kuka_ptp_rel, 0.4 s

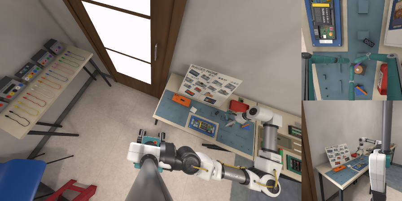R joints 114 102 -101 91 -93 96 -145, 367 -614 64, 1 2 -100, 71 -70 -1, 16, tips 0 -14 168, 12 7 167, -12 7 167. Torso joints 273. Base. Camera 120 -3 949, 36 6 -93, 15 -99 -1

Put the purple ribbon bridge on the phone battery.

PTP_REL {A1 -0.18, A2 -1.89, A3 -2.49, A4 -8.06, A5 0.73, A6 -3.36, A7 1.81}
GRIP(15.5)
